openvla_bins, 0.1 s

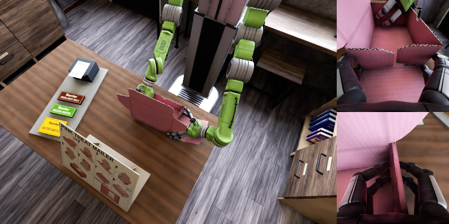R -168 -9 946, -41 87 27, -85 -47 21, 15, tips 18 -13 143, 18 17 144, -18 20 145, -18 -12 141. L 42 55 932, -79 -23 56, 51 -76 40, 126, tips 18 87 138, 18 -81 141, -18 -78 143, -18 76 143. Base. Camera 880, 3 -46 -89

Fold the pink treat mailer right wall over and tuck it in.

129 125 125 134 133 118 27 128 128 128 128 128 128 128 127 128 128 128 128 128 128 128 128 128 128 255 128 128 128 128 128 128 128 128 128 128 129 128 128 128 128
